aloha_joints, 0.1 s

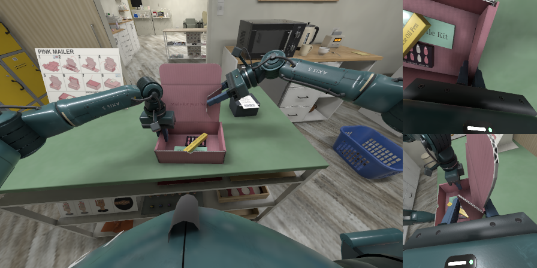R joints 94 46 -91 88 -42 51 -59, 537 -78 1046, 11 84 -53, 99 -11 3, 48. L joints 83 29 -85 89 -96 91 -126, 499 111 896, 0 0 -100, 10 100 0, 9. Torso joints 356. Base. Head -5 44. Camera 111 -7 1287, 71 -6 -70, -9 -100 0
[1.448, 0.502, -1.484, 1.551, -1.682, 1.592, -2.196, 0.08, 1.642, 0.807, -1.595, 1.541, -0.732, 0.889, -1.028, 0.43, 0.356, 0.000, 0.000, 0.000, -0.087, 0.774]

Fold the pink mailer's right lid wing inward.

[1.449, 0.502, -1.484, 1.550, -1.680, 1.593, -2.200, 0.00, 1.641, 0.807, -1.594, 1.541, -0.736, 0.885, -1.033, 0.34, 0.356, 0.000, 0.000, 0.000, -0.084, 0.774]
